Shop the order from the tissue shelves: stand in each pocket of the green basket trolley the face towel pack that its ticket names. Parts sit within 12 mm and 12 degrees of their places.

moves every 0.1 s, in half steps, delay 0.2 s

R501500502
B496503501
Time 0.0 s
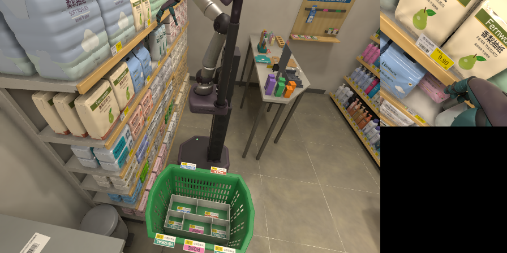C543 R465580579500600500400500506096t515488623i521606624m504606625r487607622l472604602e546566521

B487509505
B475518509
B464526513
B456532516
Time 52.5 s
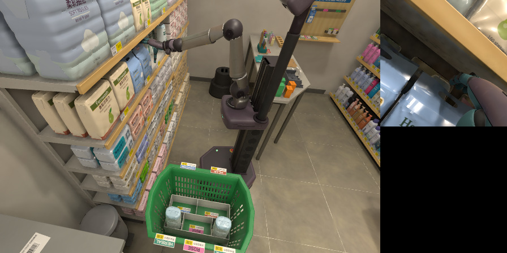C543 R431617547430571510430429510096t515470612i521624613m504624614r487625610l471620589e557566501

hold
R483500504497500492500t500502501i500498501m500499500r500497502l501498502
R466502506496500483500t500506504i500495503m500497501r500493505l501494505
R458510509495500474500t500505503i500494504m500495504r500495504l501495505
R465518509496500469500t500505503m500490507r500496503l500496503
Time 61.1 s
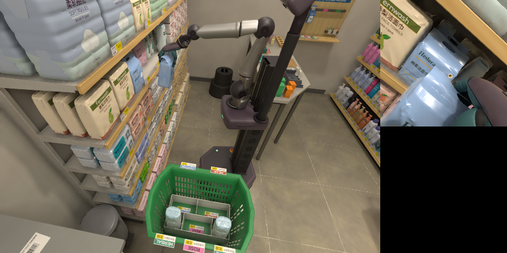C543 R469621511480598502402480505058t516508625i521582626m504579626r487581622l472578609e593563501

R506566367500482488500t499514499i500495499m501498499
R506568367500480493500t499515499i500494499
R510570369501478494500t499512499i500495499
R510572369501478497500t499510500i500497500
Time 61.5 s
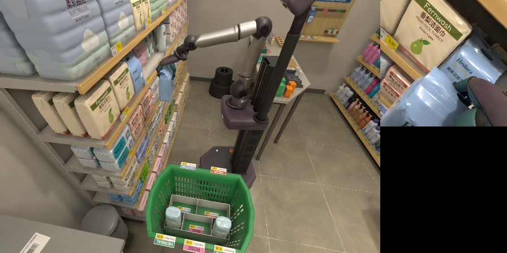C543 R470631493486599501401486497057t516509625i521581626m504579626r487581622l472578609e590563501

R511572371501476497500t499509500m500499500
R514572371499476498500t499508500i500497500
R518570371500472500500
R521570371500470500500t499512499i500495500m500497500
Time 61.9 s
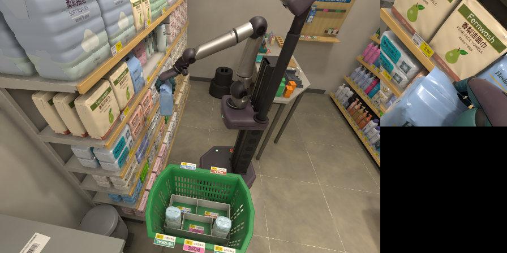C543 R471642472489599500402489486057t516509625i521582625m504579625r487581622l472578609e584563500

R526568371499468503500t499515499i500494500
R528568372499466503500m500497499
R534566370499464503500t499512499
R538564372498462504500t499510499i500496499m500498499
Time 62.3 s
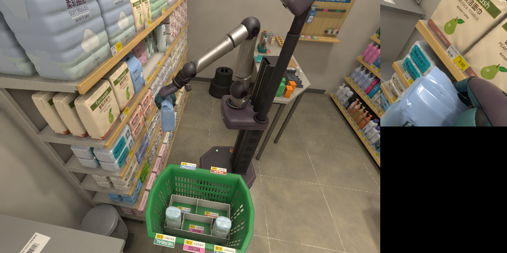C543 R474654451489599499405489471056t516509625i521581625m504579626r487581622l472578609e575563497

R543562372498460504500t499508499i500497500m500499500
R545560372498456504500
R548558373498454504500t499508500i500497500
R551554373498452504500t499508500
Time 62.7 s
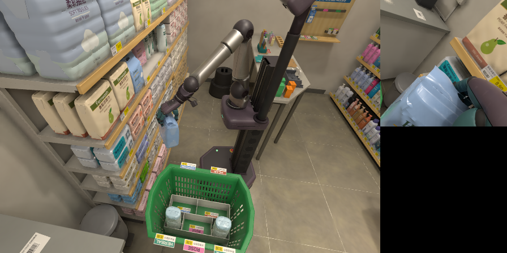C543 R479666428488599496414487450057t516509625i521582625m504579625r487581622l472578609e564565488

R552546378497450502500i500497500
R554540381498448501500t499511500i500496500
R553532387498448501500t499514499i500494499m500497499
R551524392500448500500t499515499
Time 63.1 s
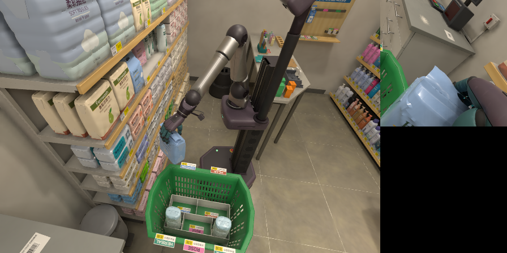C543 R486674410487599493428486432058t516508625i521582626m504580626r487581622l472578609e557568482

R552522397500448500500
R551524402500448500500t499511499i500496500m500498500
R548540409500448500500t499509499i500497500m500499500
R545562416502448499500t498508499
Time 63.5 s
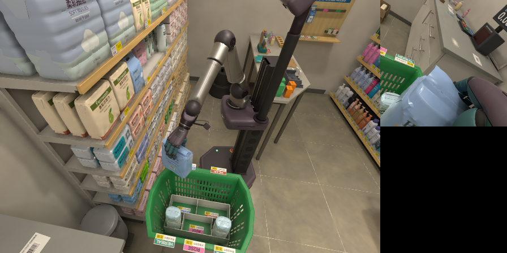C543 R494679392490599491451487414055t517510625i521580625m504579625r487581622l472578609e543574481

R538590430502454499500i500497500
R529614445502460499500t499508500
R520626465502470499500i500498500m500499500
R514626481500478500500
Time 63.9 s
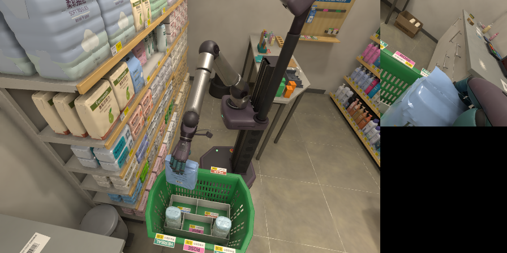C543 R501688378493599490476488404057t516508624i521581625m504579625r487581622l472578609e526587480

R508610495501486502500i500497500
R504586499t499513500i500495500m500498500
R503554501t499514499i500494499m500497499
R501528502500498500500t499514499i500494500
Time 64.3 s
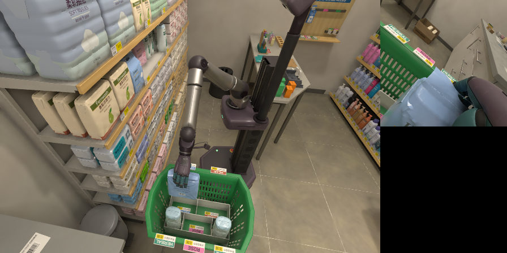C543 R503708373495599490490489401058t517508625i521582625m504580626r487581622l472578609e515602473

R502510503t499512499i500495500
Rt498509499i500496500m500499500
Rt498508499i500497500
hold
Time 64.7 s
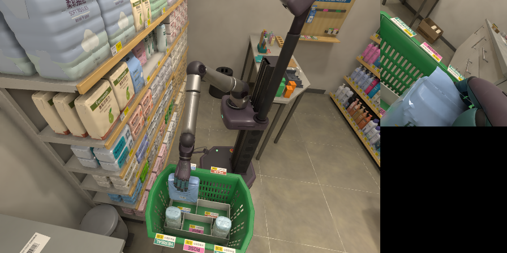C543 R504715373495599490492490401055t517510625i521581626m504579625r487581622l472578609e513606470

Rt499508500
Ri500497500
R502510503t499508500
R502532503t499510500
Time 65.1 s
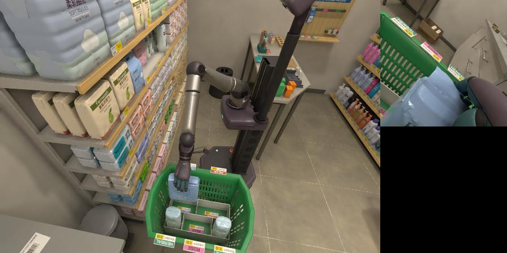C543 R504715373495599490492490401058t517508625i521581626m504580625r487581622l472578609e513606470

R502560503t499514499i500495499m500497499
R499580503t499515499i500494500
R499598503499502503500t499515499
R499610503t499512499m500498500
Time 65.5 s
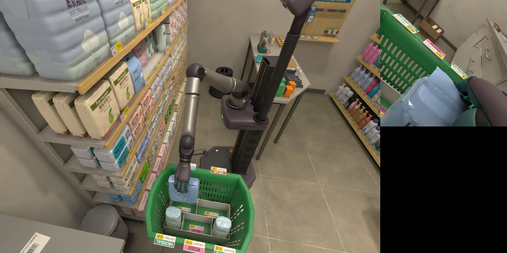C543 R504723374495599490492490401056t517510625i521581625m504579625r487580622l472578609e512610467

R502616503t498510499i500496499
R501618502500500500500t498508499i500497499m500499500e498584442
R501614502503500501500e496588450
R502604499507500500500t499508500i500497500e498586456
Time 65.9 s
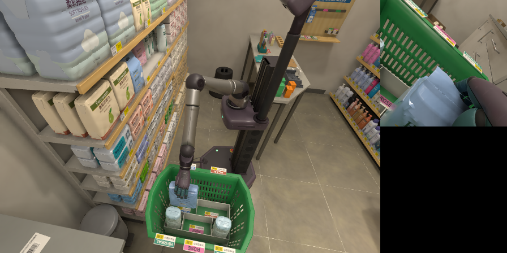C543 R503741374495599490492490401056t517509625i521581625m504579625r487580622l472578609e512620457

R502596499512500500500t499508500e500578464
R501590497514500500500i500497500e501580468
R502588496514502500500t499508500
R501586494514502500500t499513500i499495500m500498500
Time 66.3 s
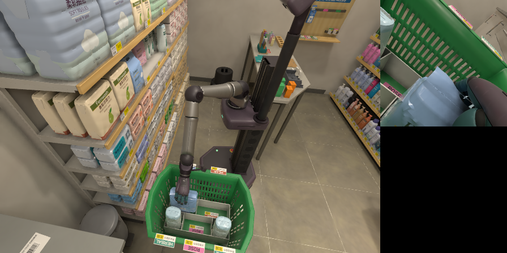C543 R503756373495600494492494401058t516508625i521582625m504580625r487580622l472578609e512630452

R501580494513502498500t499514499i499494500m500497500
R501570497512500500500t499516499i500493500
R500554500509500499500t499512499i500496500m500499500r500501500l500500501
R500532500t498500500i500505500m500508500r500508500l500509500
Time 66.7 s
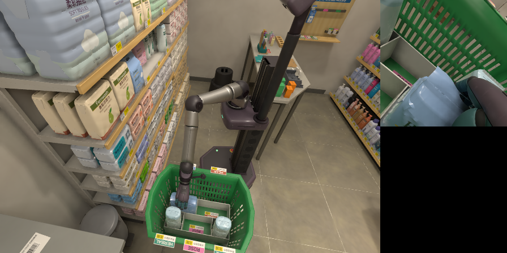C543 R503771372496600503491503400055t517510625i521581626m504579626r487581622l472578609e512646448

Rt498489500i500514500m500516500r500515500l500517498
Rt498487500i500514500m500515500r501514500l501513498
Rt499489499i500511499m500510499l502508497
R501500502t499493499i500504499l501505498
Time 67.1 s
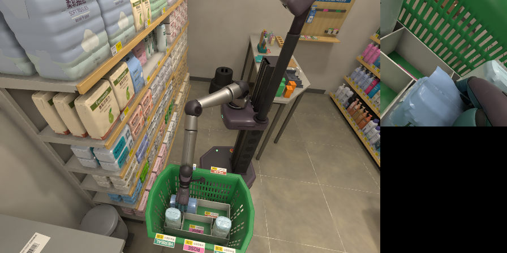C543 R503775372497600505491505401079t515500625i521594626m504594626r487594622l472594607e512650448

Rm500501500l500503499
Ri500499500
Rt500501500
Rt500502500
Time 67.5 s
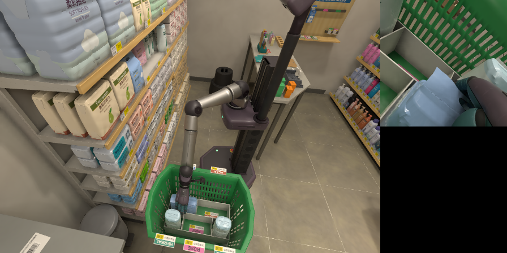C543 R503776372496600505491505401090t515493624i521598625m504598625r488597622l473597606e512651448

Rt500502500
Rt500502500
Rt500502500
hold
Rt500502501
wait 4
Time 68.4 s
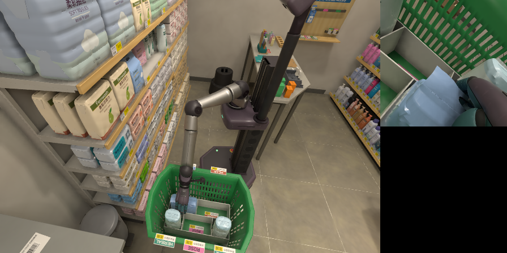C543 R503776372496600505491505401087t515496625i521597625m504597626r488597622l473598606e512651448

R501498502
R501488502r500501500
R501462502
R501432502t499500500i500501500m500501500r500502500l499501500
R501406502
R501392502t500499500m500501500
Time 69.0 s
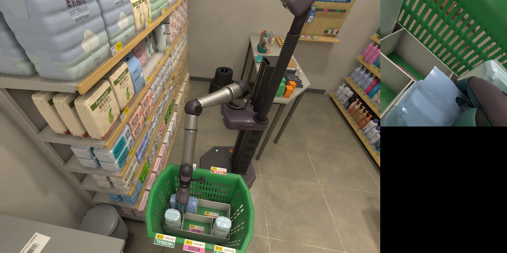C543 R503773372496600505491505401086t515496625i521597625m504597626r488598622l473598606e512649448

R501384502t500499500
R502380503500500500500t500498500i500502501m500502500r500502500l500502499
R500376507497502499500
R499370513493504500500t500496500i500503500m500504500r500504500l500504498
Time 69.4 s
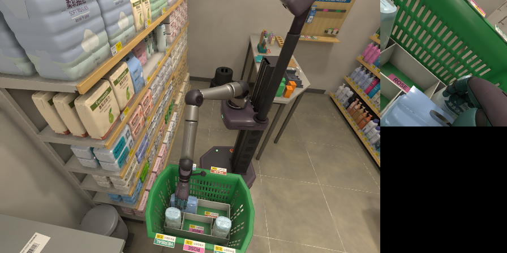C543 R503757372496600505491505401089t515495625i521599625m504598626r488599622l472598606e512635450

R495362522486506500500
R492354532478508500500t501495499i500504499m500505500r500505500l500505497
R491350544473510499500l500503498
R488352555471514500500t500496498i500505498m500505499r500504499l500504497
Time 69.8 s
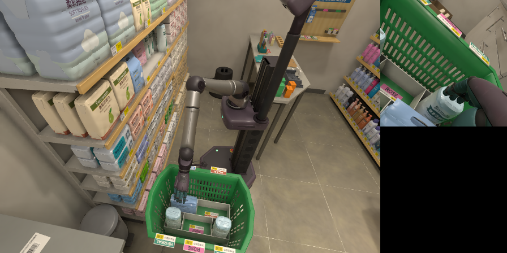C543 R502733375496600498488498401096t515490624i521603625m504603626r488604622l472602604e513614460

R487358571471518500500t500497499
R487364585472520501500t500496498i500504498m500504498r500504498e548390595
R485376601475524502500e560394595
R486388614479526504500t500497498i500503498m500503498r500503498l499506496
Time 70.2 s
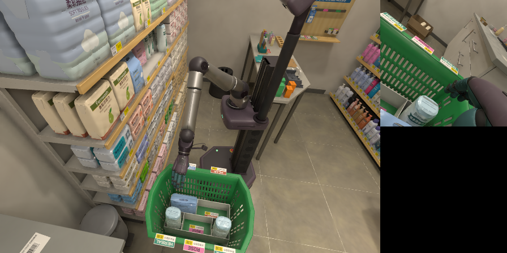C543 R500713382495599485481484403096t515486622i521607623m504608625r488608621l473602603e516601471

R485404627483528504500
R486416636486530504500t500497499i500502499m500502499r500502499l500505497
R483428642488530503500l500503498
R481434646491532504500t500498499i500502499m501502499r500502499l499504497
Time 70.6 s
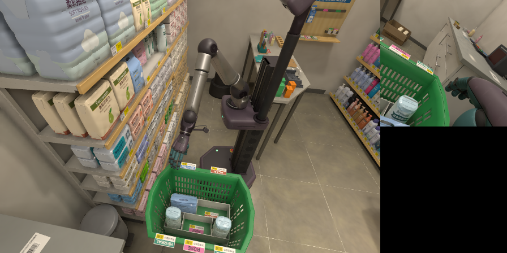C543 R497695399490596474468472409096t515483620i521611621m503611623r488611619l473605602e526584486

R478438646491532504500l499504497
R475440645491532504500t500499499r500502499
R471440646492532505500t500499499i500501499m500501499r500501499
R467440646493532504500t500498499i500501499m500501499r500501499l500502499
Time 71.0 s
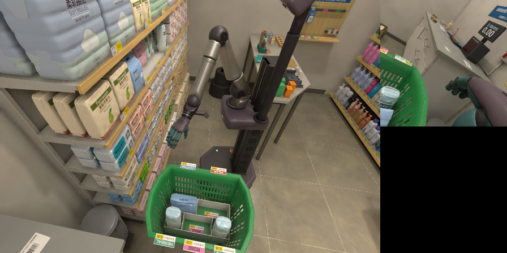C543 R493683425482594470452465419096t515481619i521613620m504613622r488614618l472611598e543572502

R463440644494530506500r500501499
R462440642494530506500t500498499i500502499m500502499r500502499l500501499
R458440640493532507500
R459442642493532507500t500498499i500502499m500502499r500502499l500502498
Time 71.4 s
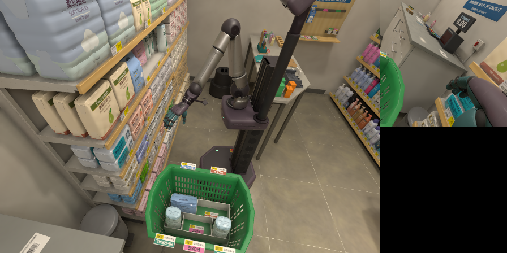C543 R487675444475592470442461429096t515480619i521614619m504614621r488615617l472612597e555567508

R461440641493532507500r500501499
R465440644494532506500t499498499i500502499m500501499r500502499l500504497
R471438646494532506500r500501499
R478440646495532508500t499499499i500502499m500502499r500501499l499504497
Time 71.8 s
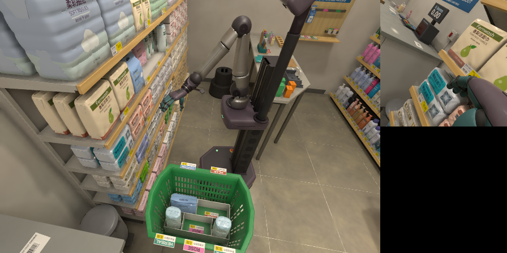C543 R480666466467590471432456441096t515478618i521616618m504617620r487617616l472611598e568564508

R487440647495532508500t500499499r500501499
R494440648495532508500t499498499i500501499m500502499r500502499l500502498
R501440648497530509500t501499499
R505442647497530509500t501498499i500502499m500501499r500502499l500502498
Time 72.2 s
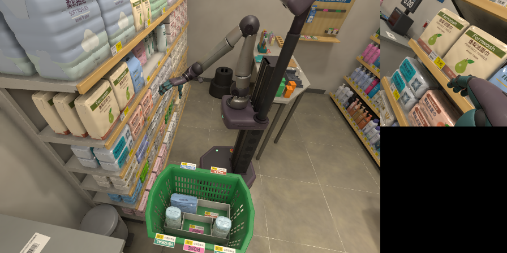C543 R476656490459588475425452455096t515476617i521618617m504618619r487618614l472615594e576563505

R508442648497530509500r500501499
R508442648497532509500t500498498i500502498m500502498r500501499
R506440649497532509500t500499499r500501499
R505442647497532509500t500498498i500501498r500502499l499503497
